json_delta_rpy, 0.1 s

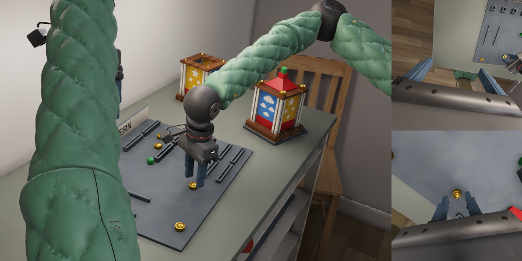R 675 4 40, 0 0 -100, 92 -40 0, 39. L 687 363 340, 0 0 -100, 0 -100 0, 110. Base. Camera 216 852 709, 42 -77 -48, -85 -52 8

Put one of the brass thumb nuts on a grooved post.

{"right": {"position": {"x": 0.4, "y": -0.1, "z": -5.1}}}
